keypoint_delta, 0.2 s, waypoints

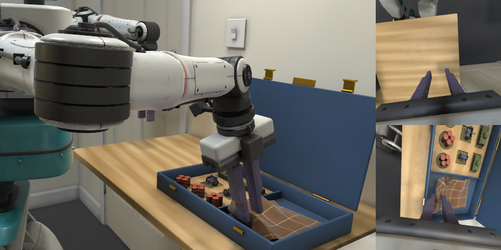R 125 312 651, 23 96 15, 80 -28 53, 22. L -123 257 1188, 0 100 -1, -59 0 81, 44. Base. Camera 364, 1 23 97, 100 -3 0

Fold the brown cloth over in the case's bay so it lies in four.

R501460500498500500498500500 L500500500499500500501500501 B500500500
